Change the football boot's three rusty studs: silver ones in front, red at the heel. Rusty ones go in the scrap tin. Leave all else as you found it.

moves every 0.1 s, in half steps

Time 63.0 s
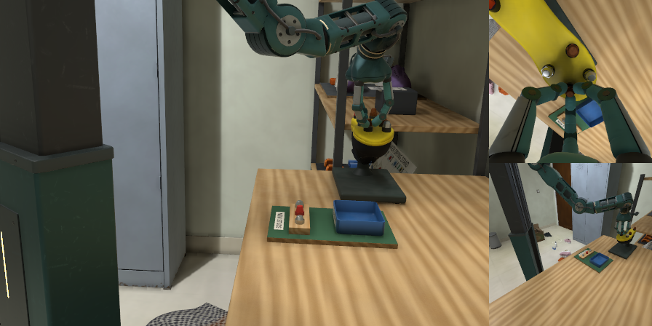C514 R572549541510599506539502408012t500485652i512507652m488507651e515498490

R500498498490388492500i487492492
R500498498490398494500
R500498500490408494500
R498498498492436496500
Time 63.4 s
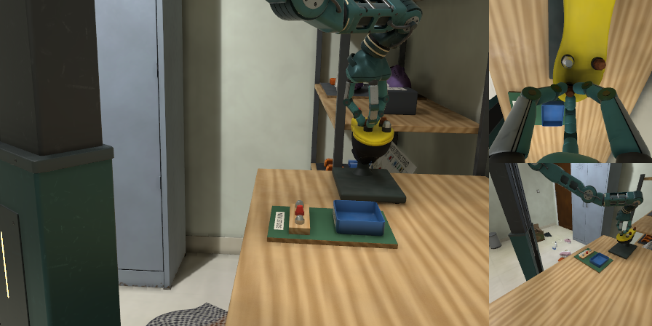C514 R572549541510599507590494457012t500485652i512507652m488507652e525482498

R498498498496470498500
hold
R498500498500500500500
Rt500510496i488492493m510494494
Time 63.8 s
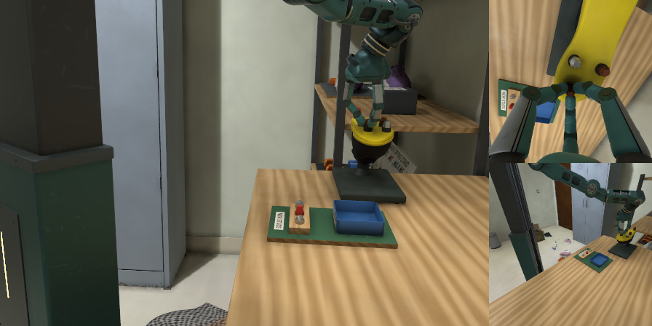C514 R572549541510599507595493470011t500486652i512507652m488507652e527477500

Rt500504498i494496497m504497498
R500500498500502500500t500499500i499500500m499500500
R500500498500504500500i501500500
R500500498500506500500t500498500i501501499m498501500
R500500498504532502500t500498500i501501499m498501500
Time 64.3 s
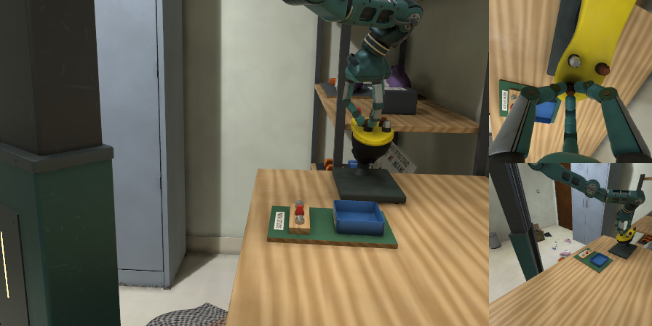C514 R572549541510599507594493468015t500484652i514508653m487508652e526477500

R500500500506568504500t500497500i502501499m497502500
R500500500510596506500m498501500
R498498500512608506500
R498500498512614508500i502501500
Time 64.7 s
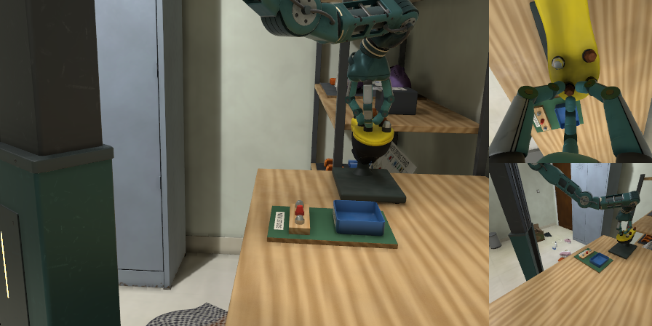C514 R572549541510599507561499421020t500481653i516509652m484509652e518493492

R498500500512616508500
R500500500512616508500m499500500
R498500502512614508500
R498500502512614508500t500499500
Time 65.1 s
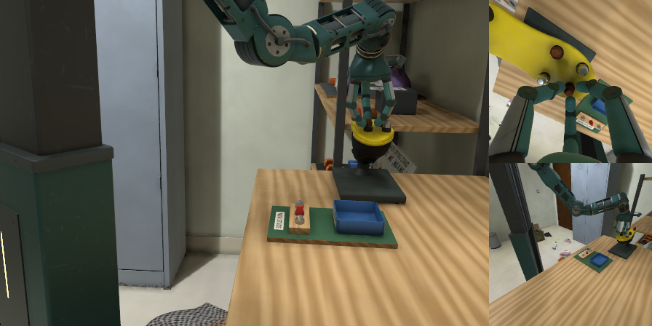C514 R572549541509599507484508402022t500481652i517510652m484509652e507506488

R498500502510616506500m499501500
R498500502510596504500
R500500502506552502500
hold
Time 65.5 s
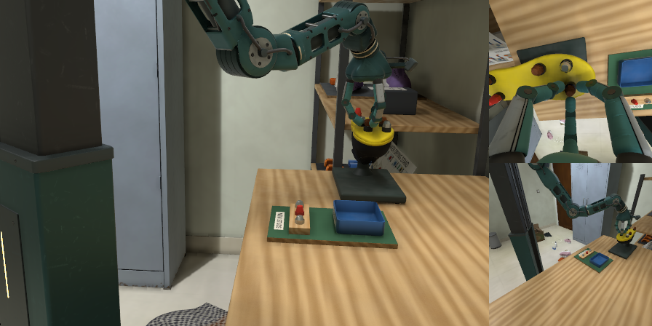C514 R572549541510599507428512431023t500480652i517510652m483510652e500510489

hold
hold
Rt500505500i496498500m503498500
R498502500500498500500
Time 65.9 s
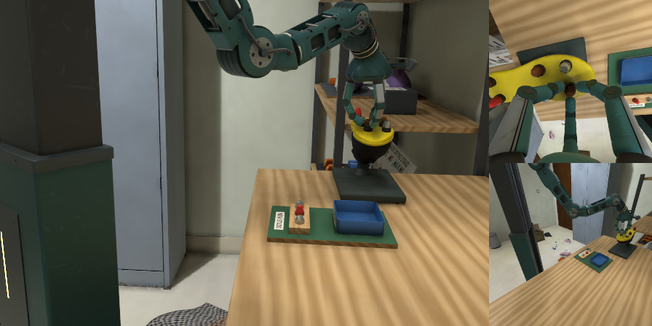C514 R572549541510599507428512432022t500481653i517510652m483510652e500509489

R498502500500496500500t500505500i496498500
R498502500498496500500t500505500i496498500m503498500
R500502500498496500500t500500499i496498500m503498500
R500502500498490500500t500500499i496498500m504498500
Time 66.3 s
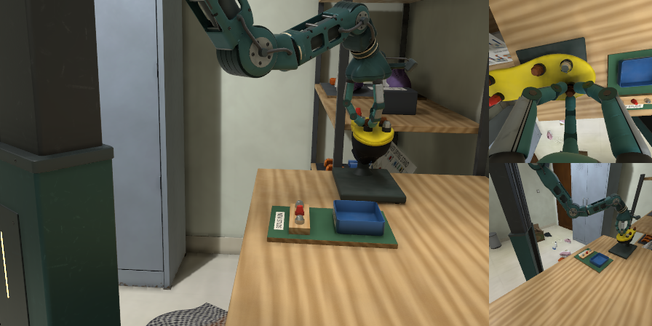C514 R572549541510599507430512430014t500485653i513507653m486508652e500509489

R498502498496462498500t500504498i496498498m503498498
R498500500494432496500t500510497i492495495m508496496
R500500500492416494500t500513495i489493493m510494494
R500500500492412494500t500513494i488493492m511493493
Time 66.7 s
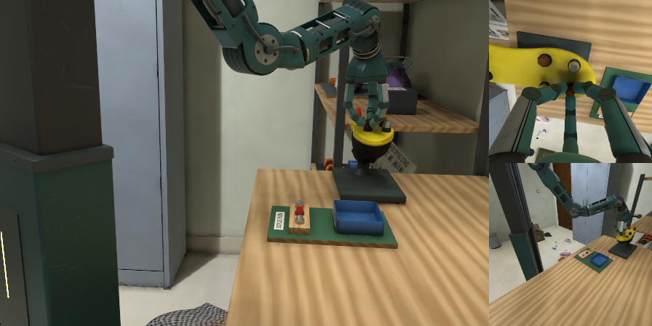C514 R572549541510599506463510408012t500485653i512507652m487507652e504508488

R500500498492410494500i487492492
R500500498492410496500
R500498498490410496500
R500496500492416494500
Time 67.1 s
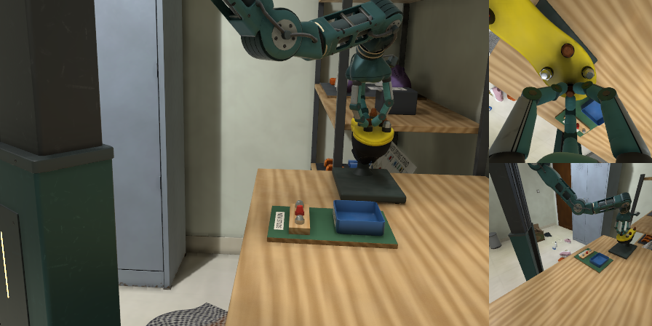C514 R572549541510599507525504403011t500486653i512507652m488507651e512501490

R500496500496444496500
R500494498498476498500
hold
R498494498
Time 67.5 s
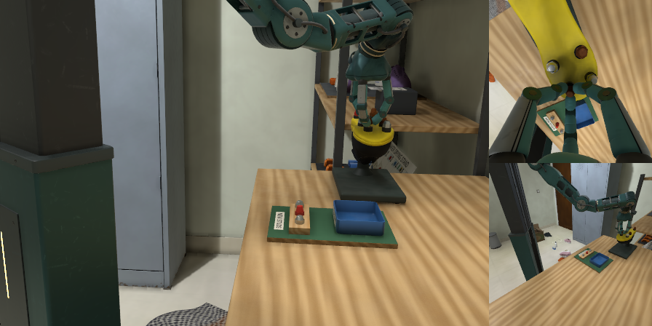C514 R572548541510599507549501413011t500486652i512507652m488507651e516497491

R500496500
hold
hold
hold
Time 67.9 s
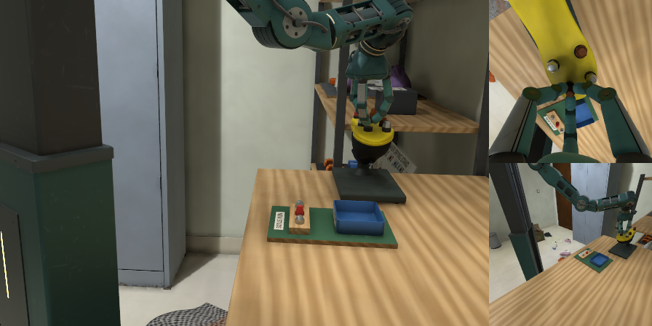C514 R572548541510599507548501412011t500486652i512507652m488507651e516497491

hold
Ri488491492m511493494
R500498502i488491492m511493494
Ri488491492m510493494
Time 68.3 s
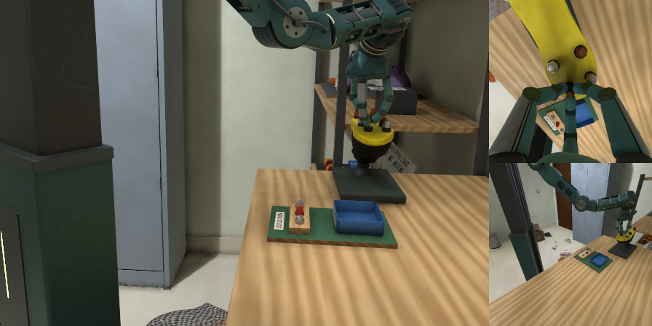C514 R572548541510599507548501412011t500486652i512507652m488507651e516497491

Ri488491493m511493494
Ri488491493m511493494
R500498498500502500500i488491493m511493494
R500482498502514500500i488491492m511493494
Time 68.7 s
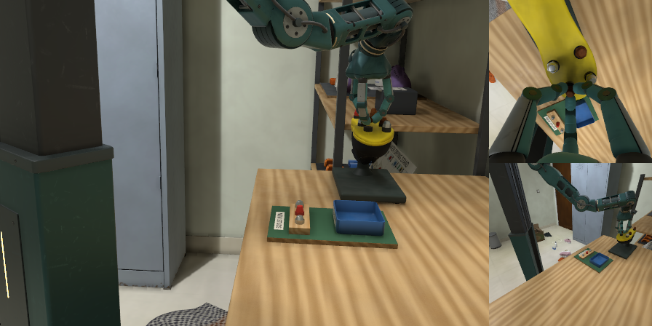C514 R572547541510599507547501412011t500486652i512507652m488507651e516497491

R500466498506530498500i488491492m510493494
R496456492510546498500i488491492m510493494
R492456478512554496500i488491492m510493494
R485464448512564496500i488491493m510493494
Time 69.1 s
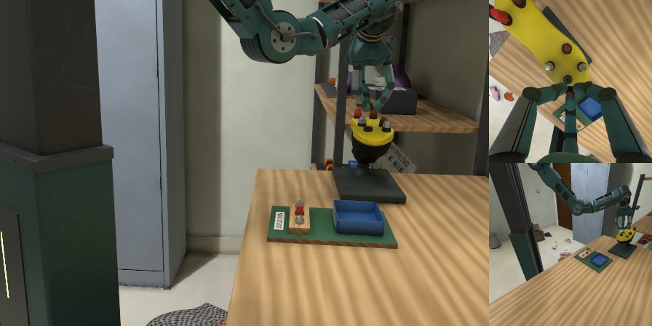C514 R571539538515598510516507402011t500486652i512507652m487507651e511503488

R477476422514572496500i488491493m510493494
R471486404516576496500i488491493m510492494
R471490398518576496500i488491492m510492494
R471500398518576498500i488491492m510492494
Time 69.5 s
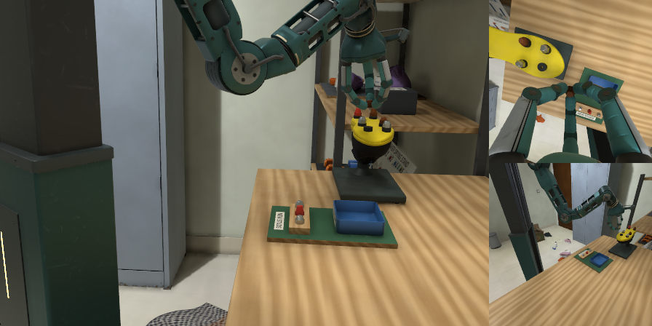C514 R566536519523597512464520409011t500486652i512507652m487507651e495516476

R473518404516574502500i488491492m510492494
R479550418512566508500i488491492m510492494
R485578436506554512500i488491492m510492494
R491600456500540514500i488491492m510492494
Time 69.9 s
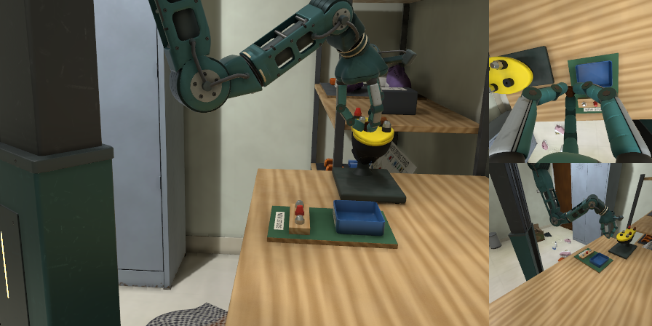C514 R562547503522597509428522434011t500486652i511507652m487507651e480522468

R494606470498528516500i488491493m510492494
R496604478496522516500i489491493m510492494
R496596480496520514500i489490492m510492494
R496574484496516510500i488490492m510492494
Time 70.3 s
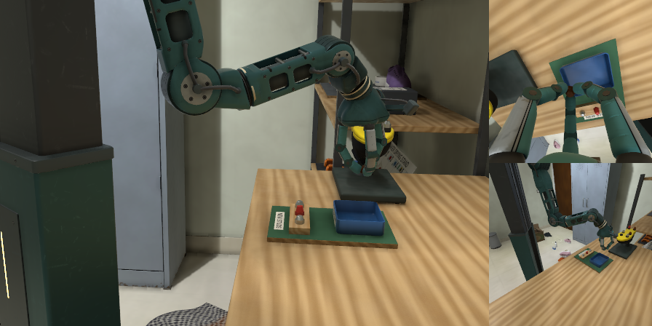C514 R560568498512599504416512446011t500486652i512507652m487507651e477523467

R496550488498510506500i488490492m510492494
R498526494498506502500i489490492m510492494
Ri489490492m510492494
Ri489490492m510492494
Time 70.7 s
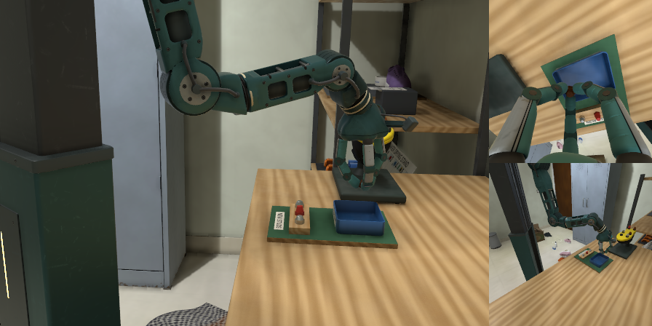C514 R560573497510599503414510449011t500486652i511507652m487507651e476523467

Ri489490493m510492494
R500500500i489490493m510492494
Ri489490493m510492494
Ri489490493m510492494
Ri489490492m510492494
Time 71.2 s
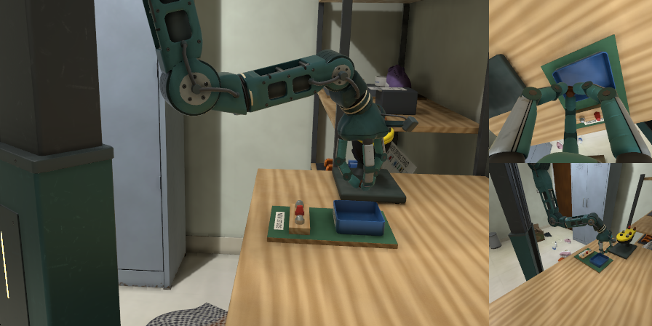C514 R560573497510599503414510449011t500486652i512507652m488507651e476523467

R500504500i489490492m510492494
R500520502i489490492m510492494
R498540504i489490493m510492494
R496552504500498502500i489490493m510492494
